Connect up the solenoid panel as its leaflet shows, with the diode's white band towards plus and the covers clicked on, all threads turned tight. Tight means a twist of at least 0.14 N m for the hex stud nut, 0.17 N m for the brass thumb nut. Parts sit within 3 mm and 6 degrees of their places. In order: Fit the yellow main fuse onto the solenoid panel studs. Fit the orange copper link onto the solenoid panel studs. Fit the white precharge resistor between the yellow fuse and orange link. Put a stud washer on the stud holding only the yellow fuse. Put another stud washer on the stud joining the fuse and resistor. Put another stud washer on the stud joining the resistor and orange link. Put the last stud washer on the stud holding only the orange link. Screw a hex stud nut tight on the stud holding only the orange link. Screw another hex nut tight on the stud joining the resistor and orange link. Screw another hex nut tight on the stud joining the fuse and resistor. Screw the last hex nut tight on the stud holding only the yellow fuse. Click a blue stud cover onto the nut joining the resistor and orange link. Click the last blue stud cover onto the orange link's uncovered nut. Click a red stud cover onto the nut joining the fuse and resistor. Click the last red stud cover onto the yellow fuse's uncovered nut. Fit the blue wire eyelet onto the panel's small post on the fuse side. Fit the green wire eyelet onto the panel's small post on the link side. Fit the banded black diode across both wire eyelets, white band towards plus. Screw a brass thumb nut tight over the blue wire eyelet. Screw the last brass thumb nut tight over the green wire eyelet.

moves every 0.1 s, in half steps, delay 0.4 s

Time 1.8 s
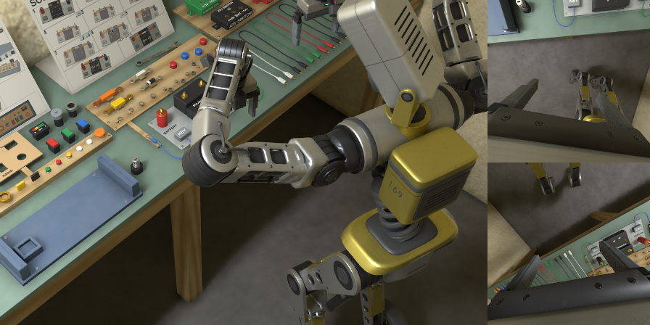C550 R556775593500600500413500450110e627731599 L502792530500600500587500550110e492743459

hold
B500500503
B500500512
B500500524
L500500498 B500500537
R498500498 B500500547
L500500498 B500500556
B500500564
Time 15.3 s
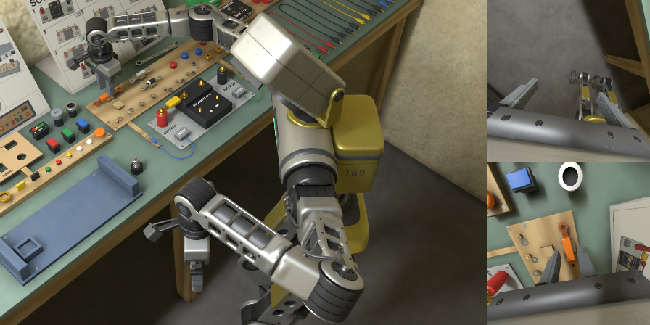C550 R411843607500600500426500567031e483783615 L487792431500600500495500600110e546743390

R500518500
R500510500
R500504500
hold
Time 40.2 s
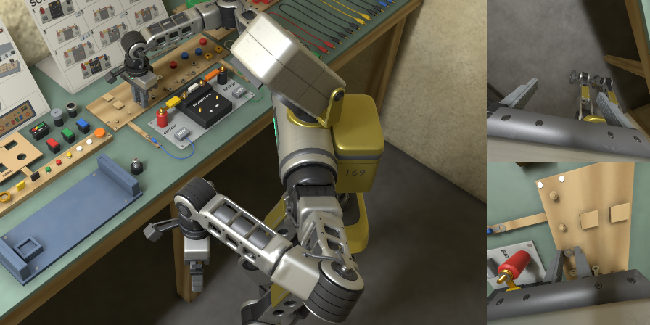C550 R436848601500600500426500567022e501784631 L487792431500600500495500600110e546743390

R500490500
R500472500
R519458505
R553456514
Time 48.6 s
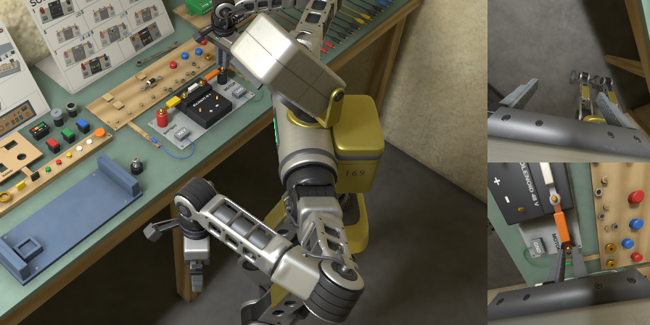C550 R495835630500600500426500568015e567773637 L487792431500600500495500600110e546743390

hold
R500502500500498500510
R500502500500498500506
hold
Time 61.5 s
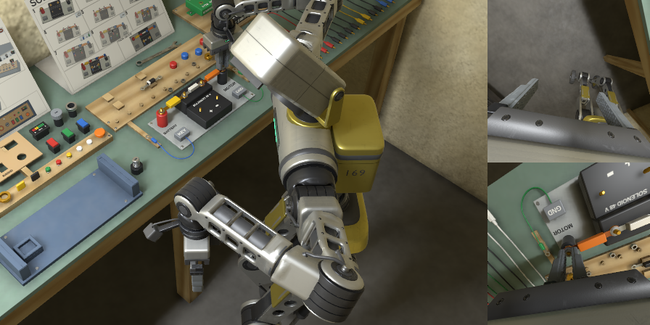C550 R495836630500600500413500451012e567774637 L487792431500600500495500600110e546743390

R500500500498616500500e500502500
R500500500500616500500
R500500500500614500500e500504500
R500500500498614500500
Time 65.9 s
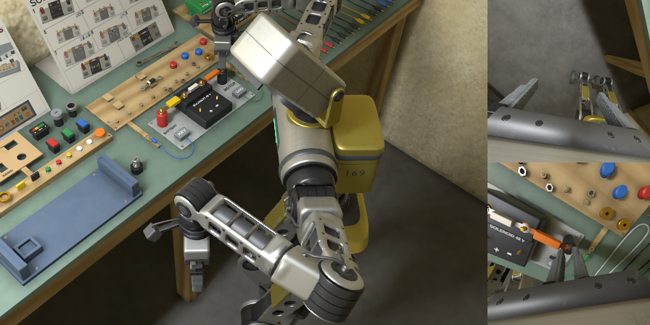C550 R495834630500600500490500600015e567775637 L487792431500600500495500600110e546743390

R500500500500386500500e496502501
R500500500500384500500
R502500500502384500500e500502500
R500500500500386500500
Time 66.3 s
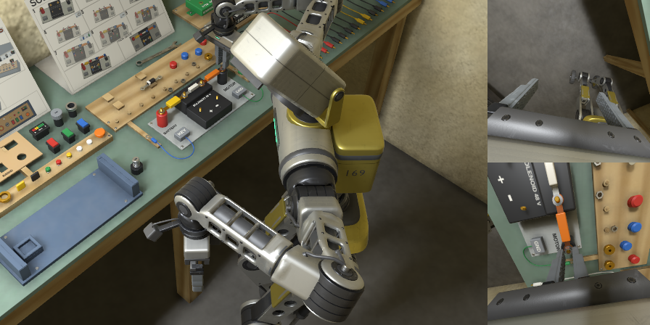C550 R495834630500600500417500556015e567775637 L487792431500600500495500600110e546743390

R500500500500386500500e498502500
R500502500500392500500
R500510500500432500500
R500516500500476500500
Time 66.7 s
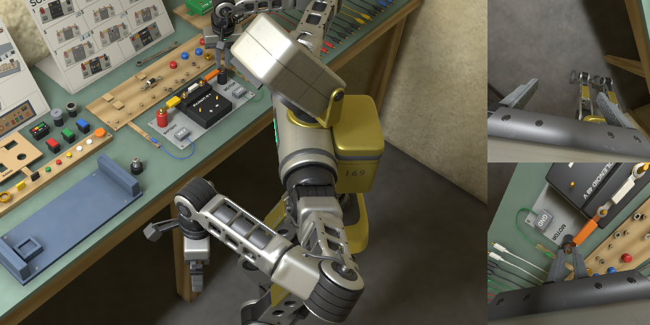C550 R495834630500600500404500473015e567775637 L487792431500600500495500600110e546743390

hold
hold
R500500500
hold
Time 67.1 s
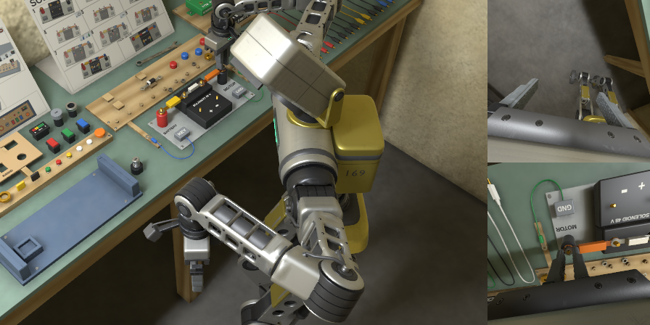C550 R495836630500600500438500422015e567775637 L487792431500600500495500600110e546743390

R500500500500502500485
R500500500500504500500
R500500500500514500500
R500500500500552500500e500504500
R500500500500592500500
R500500500500610500500e500502500
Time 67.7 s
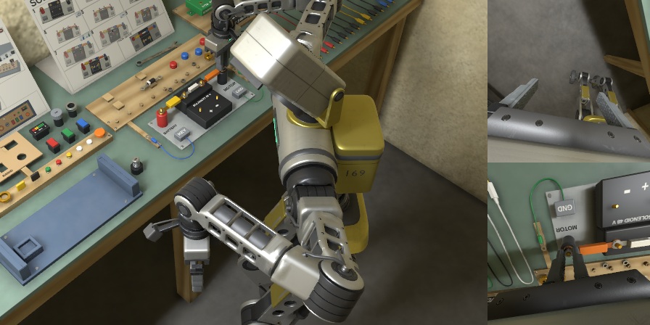C550 R495837630500600500438500422012e567775637 L487792431500600500495500600110e546743390

R500500500500614500500
R500500500500616500500e500502500
R500500500500614500500
R500500500500614500500e498504500
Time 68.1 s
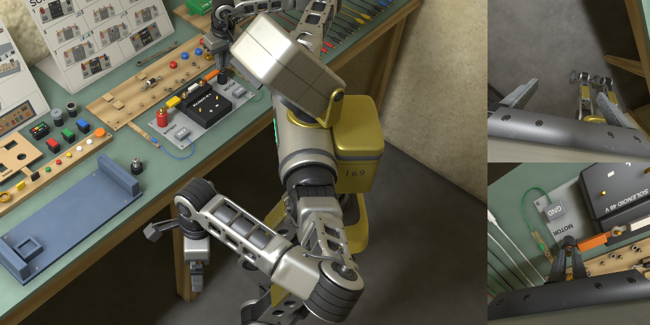C550 R495837630500600500413500451012e567775637 L487792431500600500495500600110e546743390

R500500500500616500500
R500500500498614500500e500504500
R500500500498614500500
R500500500500616500500e498502500
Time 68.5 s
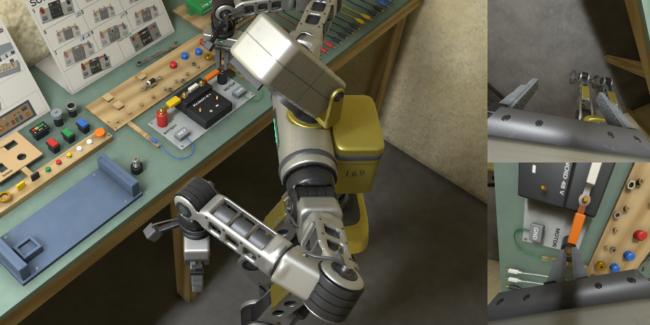C550 R495837630500600500406500534012e567775637 L487792431500600500495500600110e546744390

R500500500500614500500
R500500500500614500500e498502500
R500500500500614500500
R500500500500614500500e498502500
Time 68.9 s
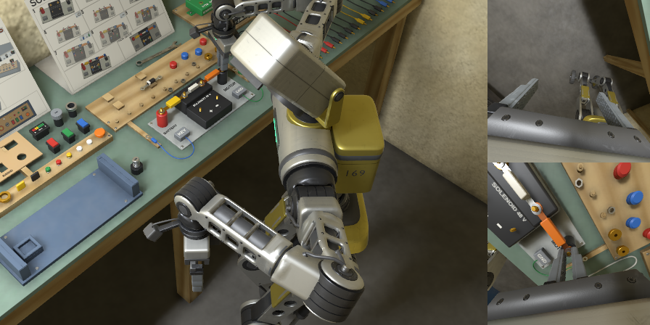C550 R495837630500600500465500594012e567775637 L487792431500600500495500600110e546743390

R500500500498616500500
R500500500498616500500e498504500
R500500500500614500500
R500500500500614500500e500506502
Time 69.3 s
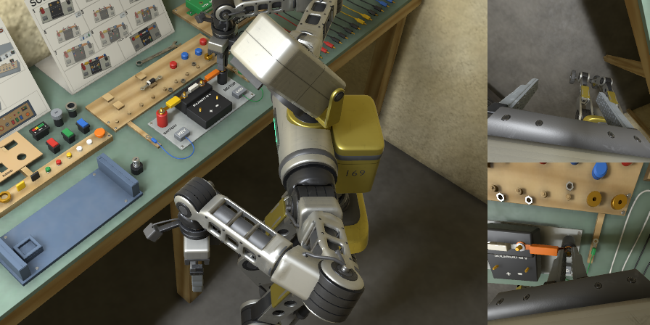C550 R495837630500600500549500587012e567775637 L487792431500600500495500600110e546743390

R500500500500614500500
R500500500498614500500
R500500500498614500500e500502500
R500500500500616500500
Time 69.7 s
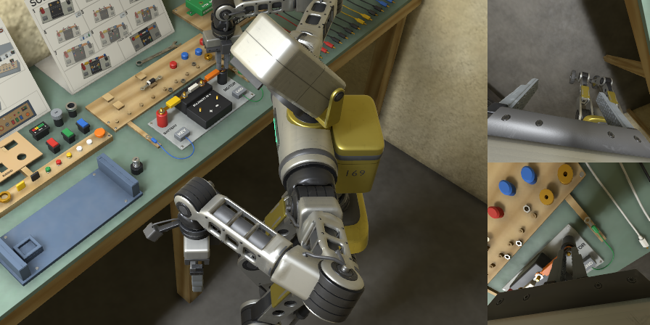C550 R495837630500600500598500519012e567776637 L487792431500600500495500600110e546743390

R500500500500608500500e498504502
R500500500500566500500
R500500500500524500500
hold
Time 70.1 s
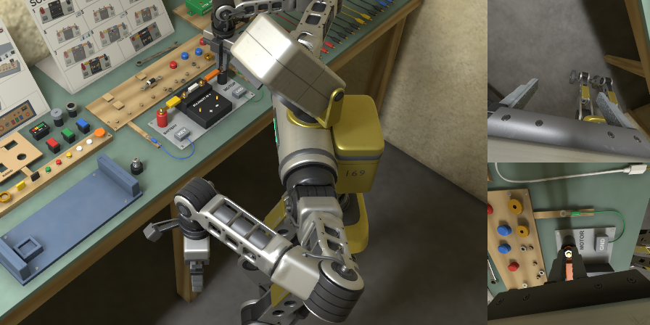C550 R495837630500600500578500438012e567776637 L487792431500600500495500600110e546743390

hold
R500500500500498500510
R500500500500498500503
R500498500
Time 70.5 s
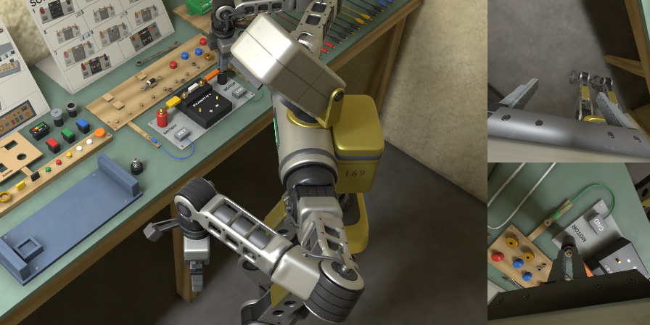C550 R495837630500600500537500407012e567777637 L487792431500600500495500600110e546743390

R500490500
R500484500500492500500
R500488500500452500500
R500496500500410500500e500502502
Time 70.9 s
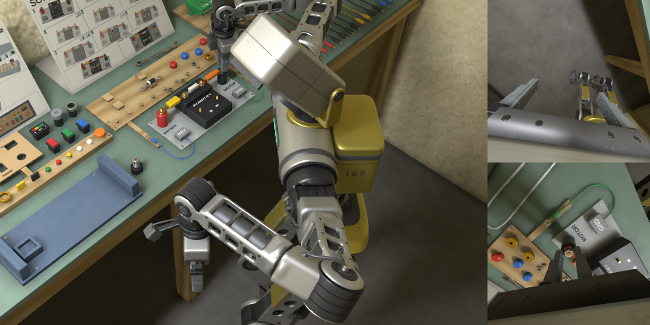C550 R495837630500600500537500407015e567777637 L487792431500600500495500600110e546743390

R500500500500390500500
R500500500500384500500e498502502
R500500500500384500500
R500500500500386500500e500502502
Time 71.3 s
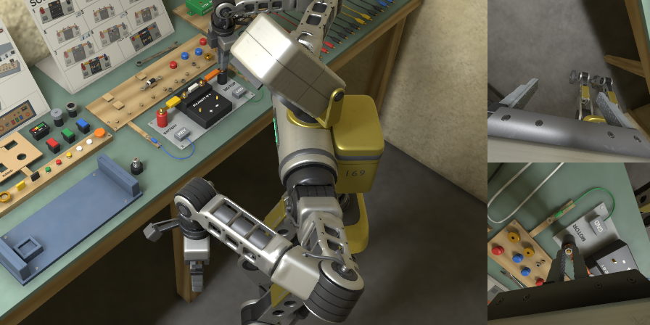C550 R495834630500600500551500414015e567776637 L487792431500600500495500600110e546743390

R500500500502386500500
R500500500502384502500
R500500500500384500500e500502502
R500500500500384500500
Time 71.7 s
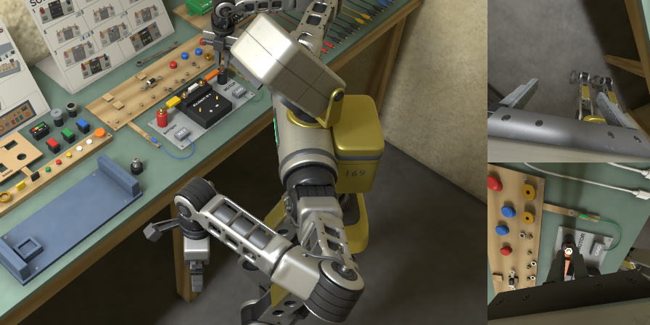C550 R495834630500600500598500482015e567776637 L487792431500600500495500600110e546743390

R498500500500384500500
R500500500500386500500e500502502
R500500500500386500500
R500500502500384502500
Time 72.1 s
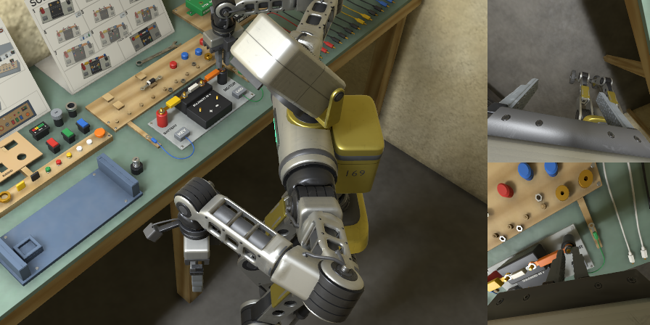C550 R495834630500600500577500564015e567776637 L487792431500600500495500600110e546743390

R500500500500384500500e504502501
R500500500500386500500
R500500500500384500500
R500500500500384500500e502502502
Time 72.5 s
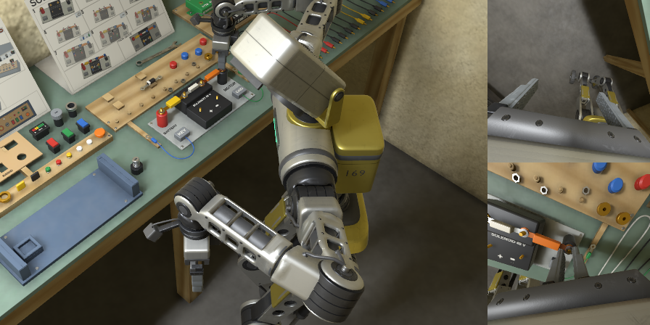C550 R495834630500600500501500600015e567776637 L487792431500600500495500600110e546743390

R500500500500384500500
R500500500500386502500
R500500500500386500500e502502502
R500500500500384500500
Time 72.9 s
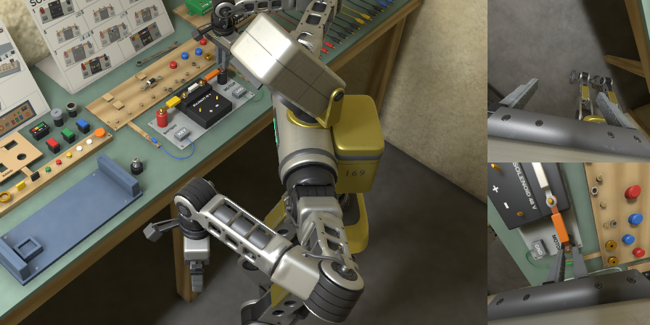C550 R495834630500600500424500565015e567775637 L487792431500600500495500600110e546743390

R498500500500384500500
R500502500500394500500e498498500
R500508500500434500500
R502516500500476500500
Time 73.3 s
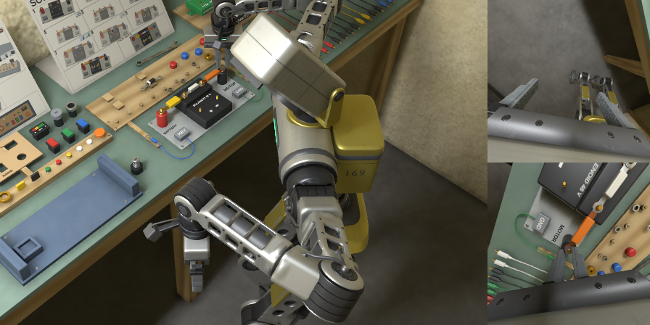C550 R495834630500600500401500484015e567776637 L487792431500600500495500600110e546743390

R500512500
R500504500
hold
hold
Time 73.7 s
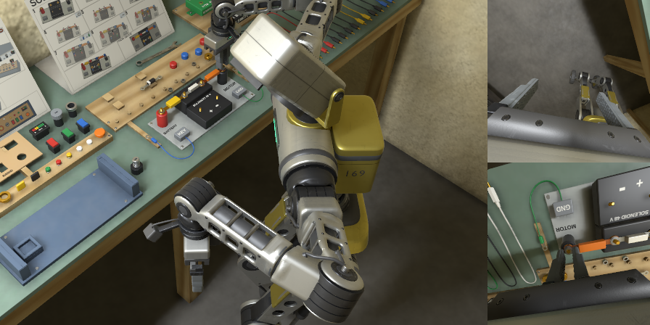C550 R495835630500600500437500423015e567776637 L487792431500600500495500600110e546744390

R500500500500504500485
R500500500500514500500
R500500500500552500500e502508502
R500500500500592500500
R500500500500612500500
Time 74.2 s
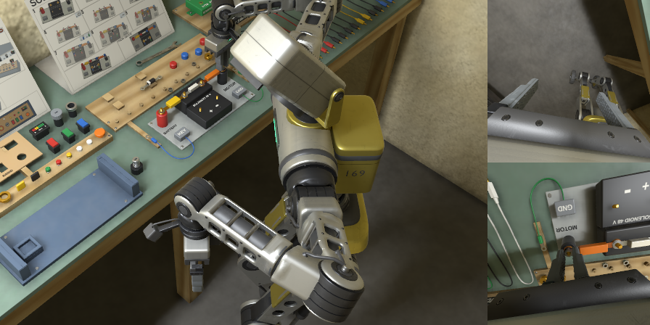C550 R495837630500600500438500422015e567775637 L487792431500600500495500600110e546744390

R500500500500614500500e500502500
R500500500500614500500
R500500500500614500500
R500500500500614500500e500504502
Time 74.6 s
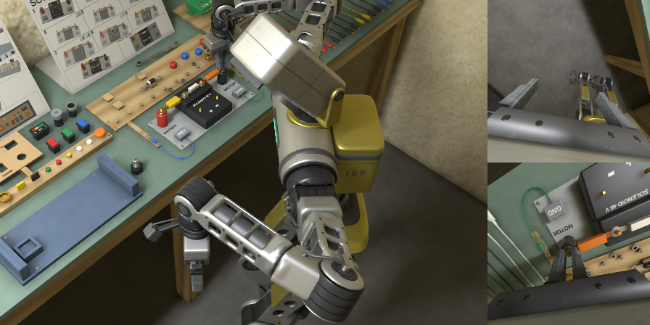C550 R495837630500600500413500450012e567776637 L487792431500600500495500600110e546743390

R500500500500616500500
R500500500498616500500
R500500500498614500500e500504502
R500500500500614500500
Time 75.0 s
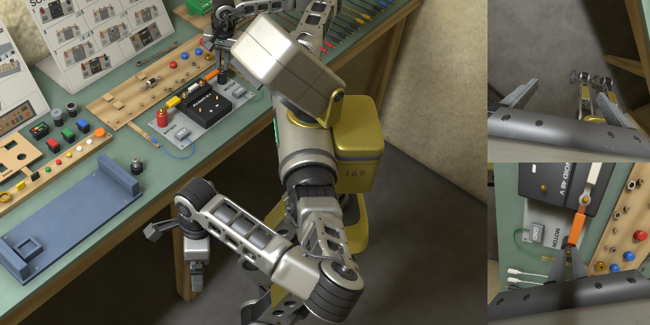C550 R495837630500600500406500534012e567776637 L487792431500600500495500600110e546744390

R500500500500614500500e498504502
R500500500500614500500
R500500500500616500500e498502502
R500500500498616500500
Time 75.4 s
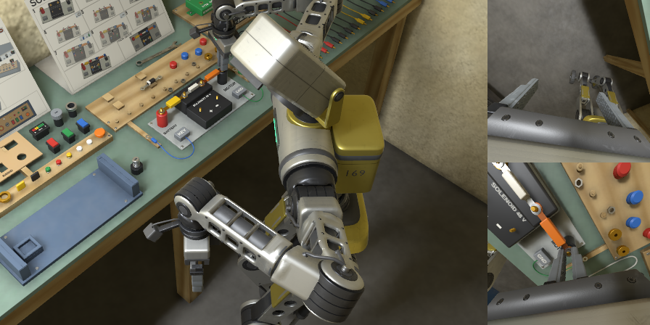C550 R495837630500600500465500594012e567776637 L487792431500600500495500600110e546743390

R500500500498614500500e498502502
R500500500498614498500
R500500500500614500500e498504502
R500500500500614500500
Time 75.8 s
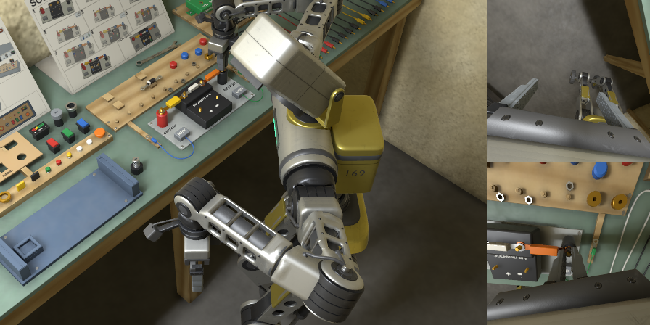C550 R495837630500600500549500587012e567777637 L487792431500600500495500600110e546743390

R500500500500614500500e498504502
R500500500498616500500
R500500500498616500500e500504500 Le500500498
R500500500500614500500
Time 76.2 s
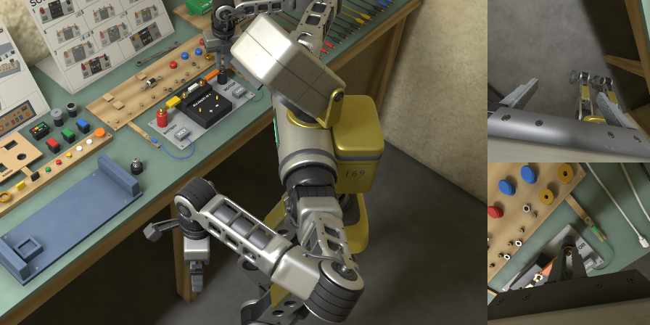C550 R495837630500600500598500519012e567777637 L487792431500600500495500600110e546744390

R500500500500606498500e498504500
R500500500500566498500
R500500500500524500500
hold
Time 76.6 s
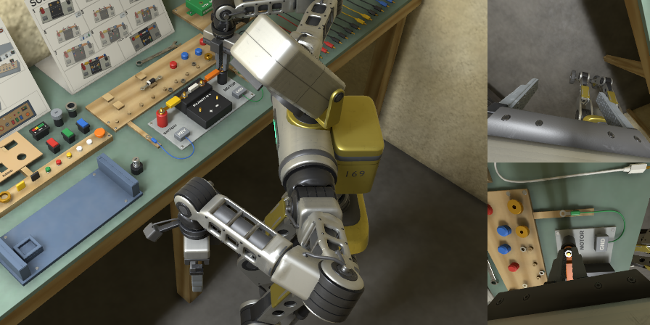C550 R495837630500600500570500429012e567777637 L487792431500600500495500600110e546744390

hold
R500500500500500500510
R500500500500500500503
R500498500
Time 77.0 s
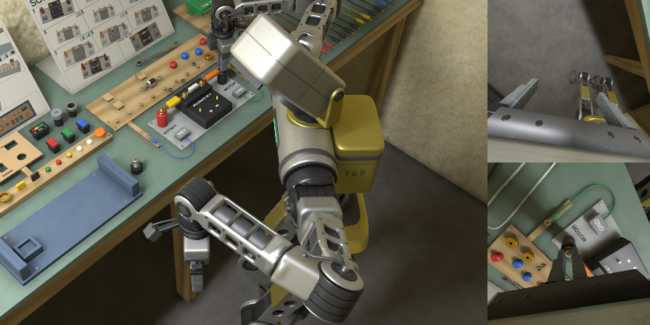C550 R495837630500600500537500407012e567778637 L487792431500600500495500600110e545744390

R500490500
R500482500500492500500
R500486500500450500500
R500496500500408500500e504500499
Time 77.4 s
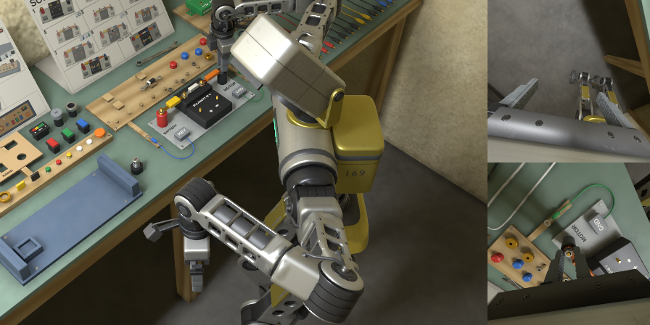C550 R495837630500600500537500407015e567778637 L487792431500600500495500600110e545744390

R500500500500390500500
R500500500500386500500e498502498
R500500500500384500500
R500500500500384500500e500500500
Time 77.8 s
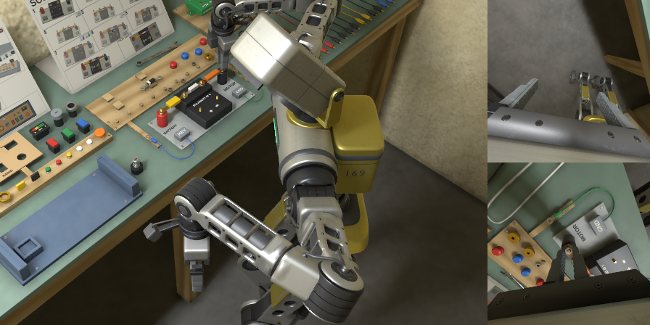C550 R495834630500600500551500414015e567777637 L487792431500600500495500600110e545744390

R500500500500384500500
R500500500500384502500e500502498
R500500500500386502500
R500500500500386500500e500500500
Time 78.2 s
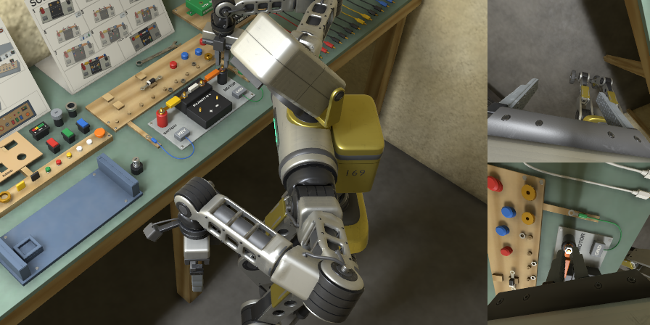C550 R495834630500600500598500482015e567777637 L487792431500600500495500600110e545743390

R500500500500384500500
R500500500500384500500e500500500
R500500500502386502500
R500500500500386502500e498502498
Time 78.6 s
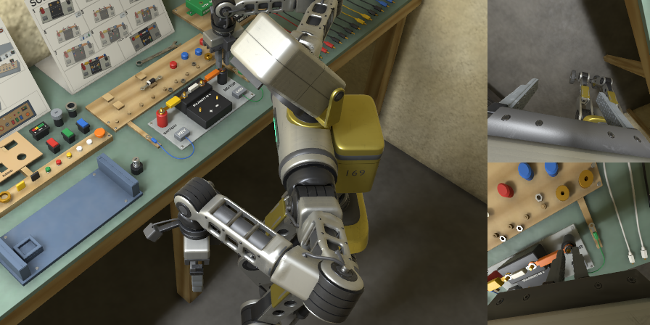C550 R495834630500600500577500564015e567777637 L487792431500600500495500600110e545743390

R500500500500384500500
R500500500500384500500e498500500
R500500500502384500500
R500500500500384500500e500498502
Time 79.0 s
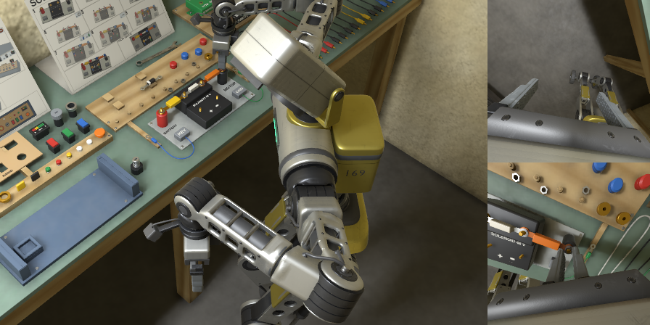C550 R495834630500600500501500600015e567777637 L487792431500600500495500600110e545744390

R500500500500384500500
R500500500500386500500e500500502
R500500500500386500500
R500500500500384500500e502502502
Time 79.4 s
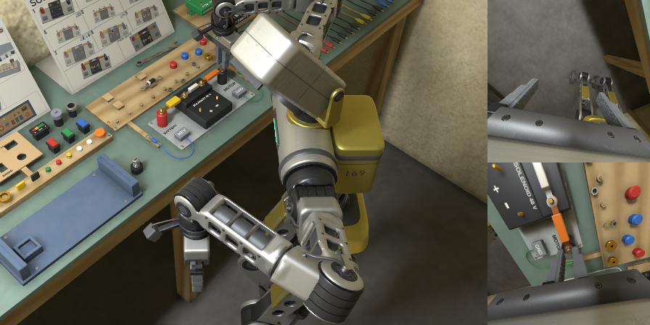C550 R495834630500600500417500556015e567777637 L487792431500600500495500600110e545744390

R500500500500384502500
R500502500500394502500e502502500
R500510500500434500500
R500518500500476500500
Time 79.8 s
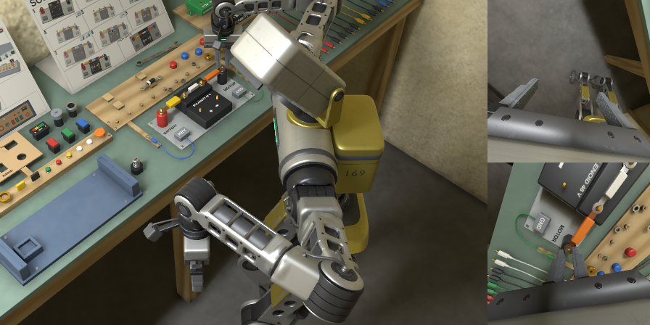C550 R495834630500600500401500484015e567776637 L487792431500600500495500600110e545744390

R500514500
hold
hold
R500500500500506500485
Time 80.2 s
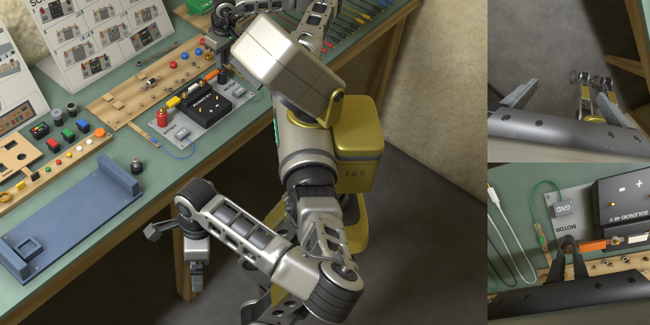C550 R495835630500600500437499423015e567777637 L487792431500600500495500600110e545744390

R500500500500518500500
R500500500500556500500e498502502
R500500500500596500500
R500500500500614500500e498502502
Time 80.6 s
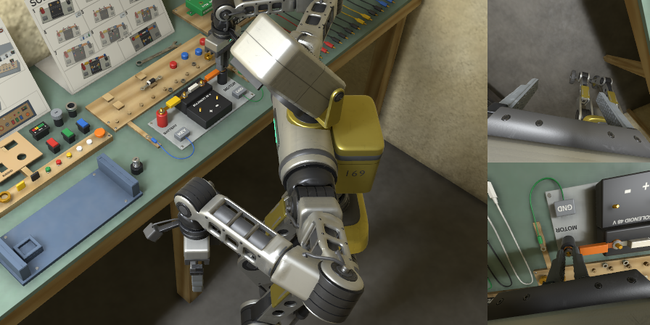C550 R495837630500600500438499421015e567776637 L487792431500600500495500600110e545744390

R500500500500616500500
R500500500498616500500e500504502
R500500500498618500500
R500500500500618500500e500504502
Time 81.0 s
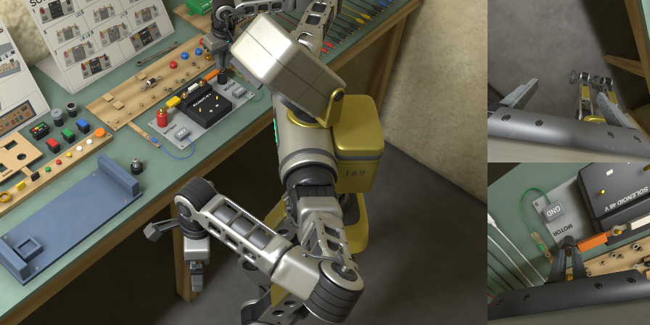C550 R495837630500600500412500453012e567776637 L487792431500600500495500600110e545743390

R500500500500618500500
R500500500500618500500e498504502
R500500500498618500500
R500500500498618500500e500506500 Le500500498
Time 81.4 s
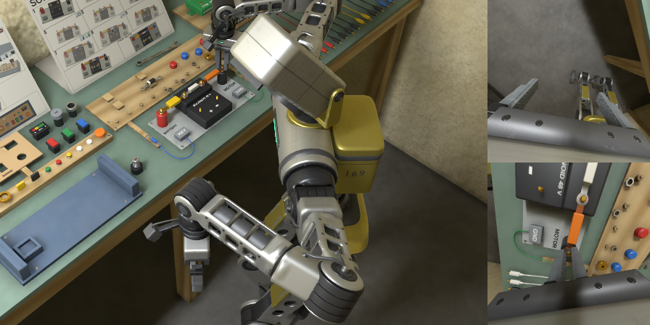C550 R495837630500600500408500538012e567777637 L487792431500600500495500600110e545744390

R500500500500618500500
R500500500500618500500e496504499
R500500500500616498500
R500500500498616500500e500500500
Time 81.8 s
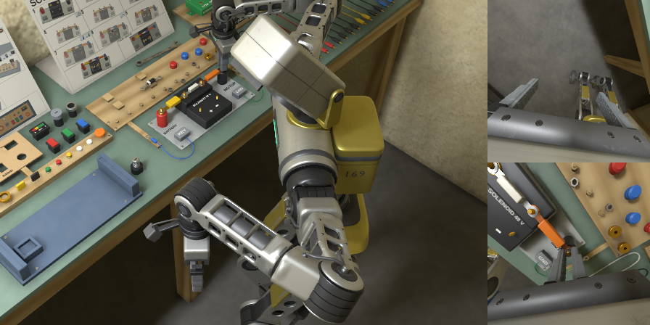C550 R495837630500600500472500596012e567777637 L487792431500600500495500600110e546744390

R500500500498618500500
R500500500500618500500e502504500
R500500500500618500500
R500500500500618500500e498506500 Le500500498
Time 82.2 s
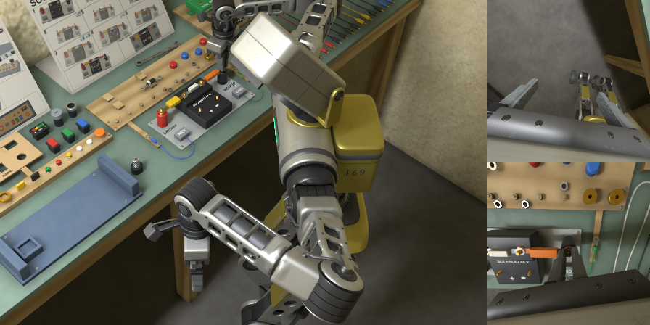C550 R495837630500600500557500582012e567778637 L487792431500600500495500600110e545743390

R500500500498612500500
R500500500498590500500
R500500500500564498500e496506501
R500500500500534498500
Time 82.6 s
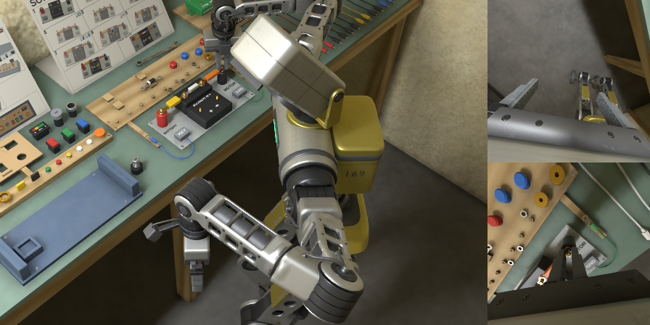C550 R495837630500600500600500508012e567778637 L487792431500600500495500600110e545744390

hold
hold
R500500500500502500510
R500500500500502500507
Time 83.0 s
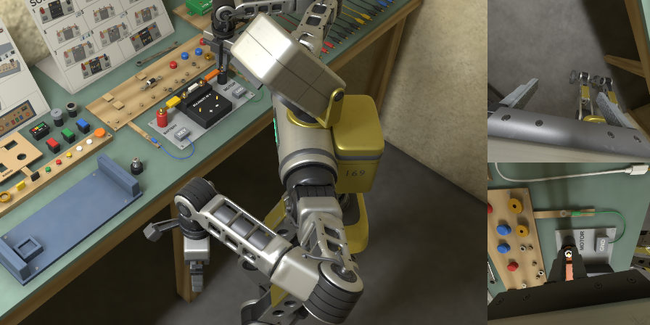C550 R495837630500600500583500444012e567779637 L487792431500600500495500600110e545744390

hold
hold
R500498500
R500488500
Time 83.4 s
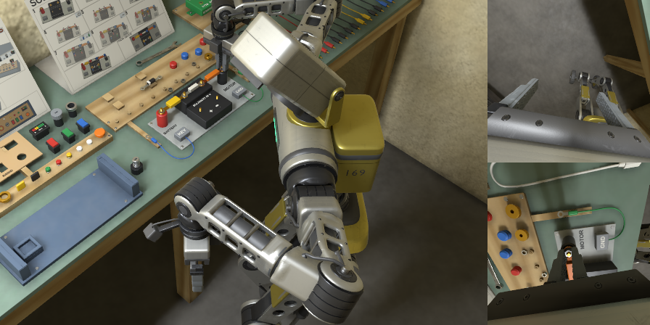C550 R495837630500600500580500440020e567779637 L487792431500600500495500600110e545744390

R496478503500492500500
R482478515500458500500
R466484527500422500500
R455498533500402500500e460498514
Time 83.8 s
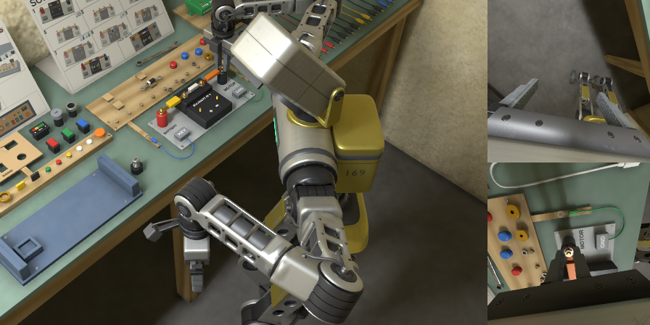C550 R495836630500600500579500439019e567779637 L487792431500600500495500600110e545744390

R453510534500396502500e457500513
R453522536500394502500e455502509
R453530536502394500500
R453534536502394502500
